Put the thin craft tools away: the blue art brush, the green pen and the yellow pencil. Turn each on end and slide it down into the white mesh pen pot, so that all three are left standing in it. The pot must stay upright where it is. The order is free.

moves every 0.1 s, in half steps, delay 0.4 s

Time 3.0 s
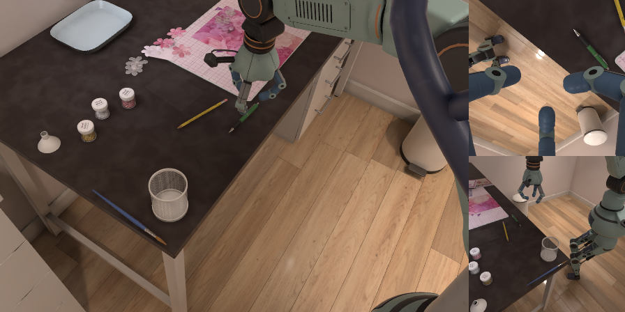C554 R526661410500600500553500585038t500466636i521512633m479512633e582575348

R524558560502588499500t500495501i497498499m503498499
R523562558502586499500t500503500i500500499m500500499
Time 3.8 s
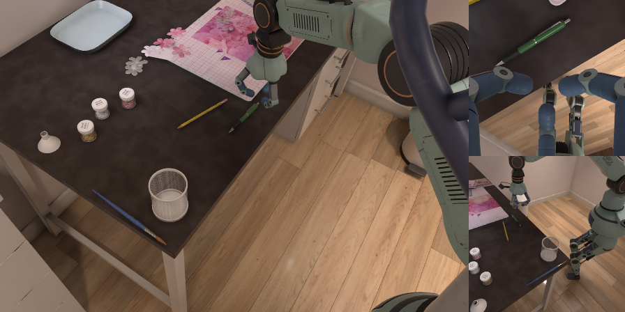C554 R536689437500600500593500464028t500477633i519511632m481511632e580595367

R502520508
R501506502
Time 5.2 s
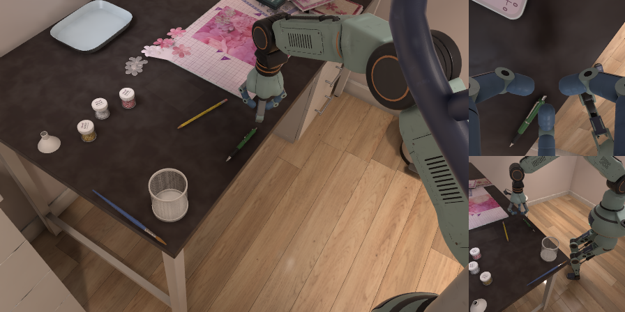C554 R534696428499600501581501441028t500478632i519511632m481511632e579594366

R498520492
R499508498
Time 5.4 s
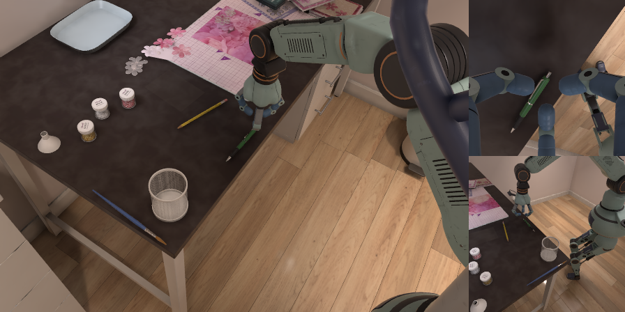C554 R532697422500600501581501441028t500478632i519511632m481511632e578590362

hold
hold
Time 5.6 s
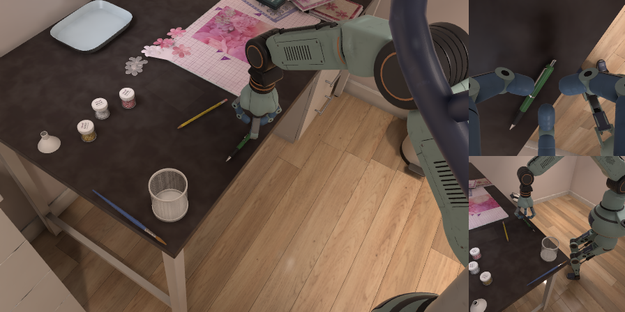C554 R532700420500600501581501441028t500478632i519511632m481511632e577591362

hold
R503504501
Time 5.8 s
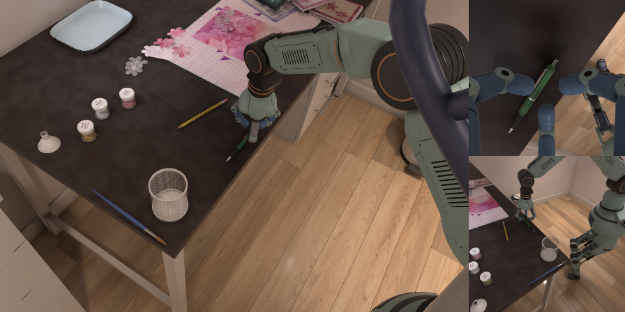C554 R531701420500600501581500441028t500478632i519511632m481511632e577591362

R503508501
R503510501
R503510503
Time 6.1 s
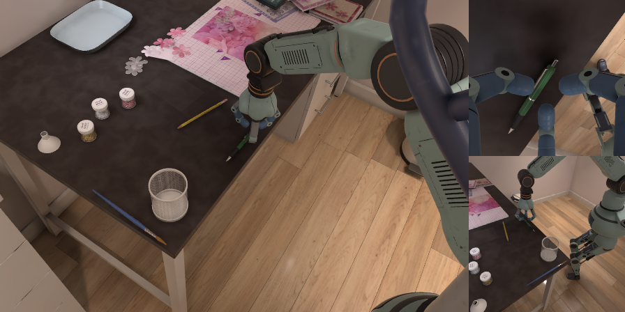C554 R531701420500600500581500441028t500478632i519511632m481511632e577591362

R505510503
R503510501
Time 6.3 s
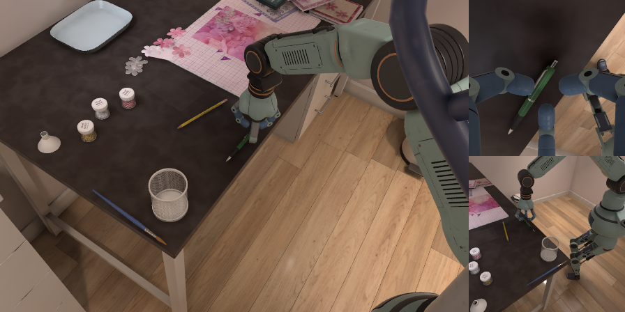C554 R532702420500600500581500441028t500478632i519511632m481511632e577591362

R502510499
R500510500
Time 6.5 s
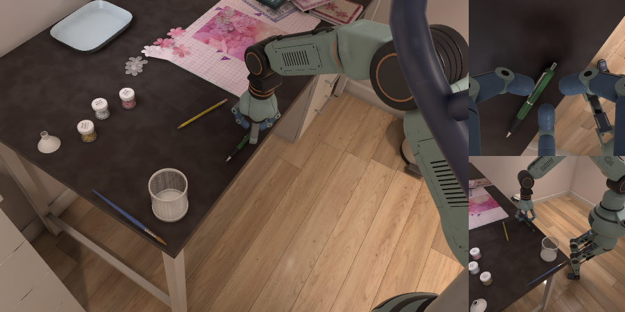C554 R532703420500600500581500442028t500478632i519511632m481511632e577592363

R501510502
R501510502498498501500
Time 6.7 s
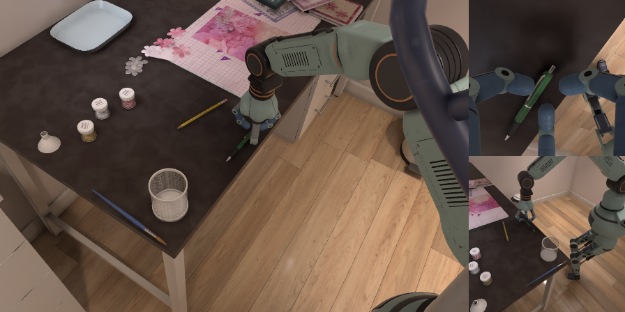C554 R532704420500600500581500442028t500478632i519511632m481511632e577593363

R500510500
R500510500500500500500
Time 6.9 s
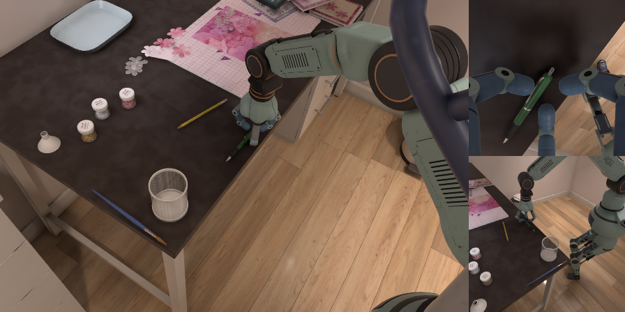C554 R532705420500600500581500441028t500478632i519511632m481511632e577593363

R500510500
R501510497
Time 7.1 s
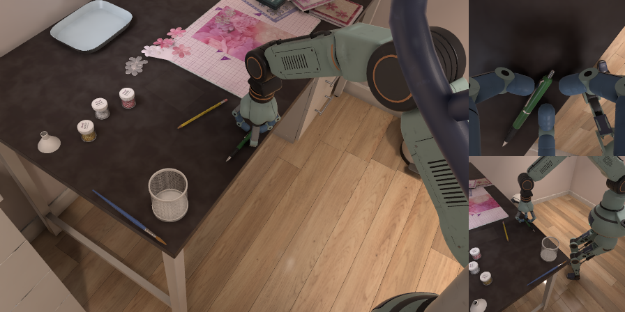C554 R532706420500600500581500442028t500478632i519511632m481511632e577594364

R500500500
Ri500501501m500501501
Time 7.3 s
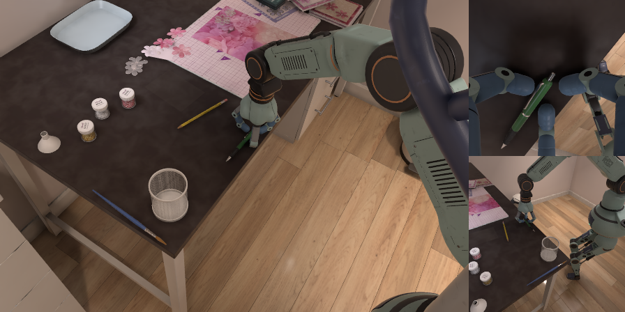C554 R532707420500600500581500442028t500478632i519511632m481511632e576594364

R500500500
hold
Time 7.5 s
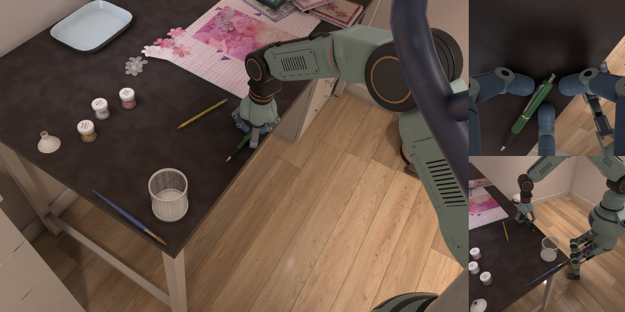C554 R533707420499600500581500442028t500478632i519510632m481510632e576594364

hold
hold
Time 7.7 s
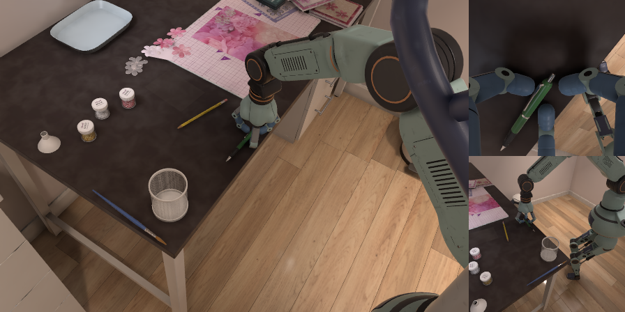C554 R532707420500600500581500442028t500478632i519511632m481511632e576594364

Rt500505500i496498500m504498500
hold
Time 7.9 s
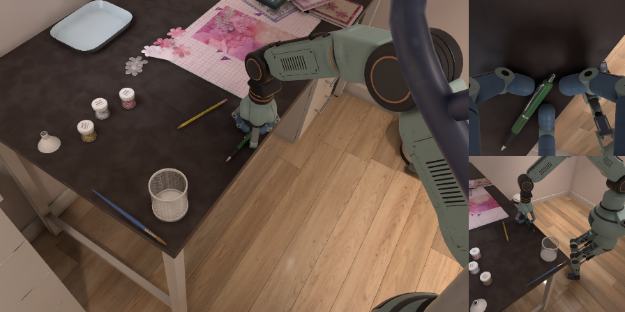C554 R533707420500600500581500442028t500478632i519511633m481511632e576594364

R500502500i496497500m504497500
Rt500504500i496497500m504497500
Ri496497500m504497500
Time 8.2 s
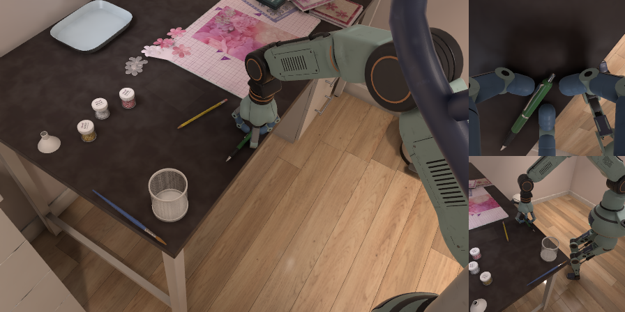C554 R533707420500600500581500442024t500480632i518510633m483510633e576594364

Rt500498500i500500501m502499500
Rt500500499i497499498m502499498
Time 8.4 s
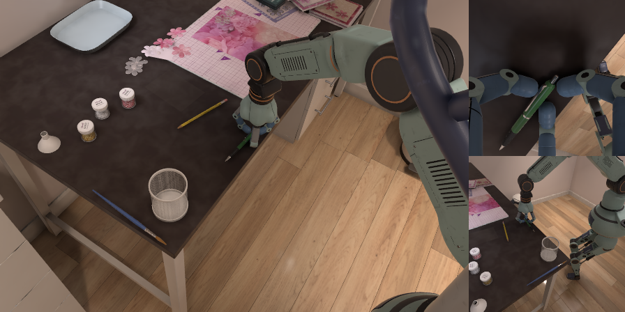C554 R533707420500600500581500442020t500482632i516509632m484509632e576594364

Rt500503497i495497496m504497496
Rt500506496i493496494m506496495
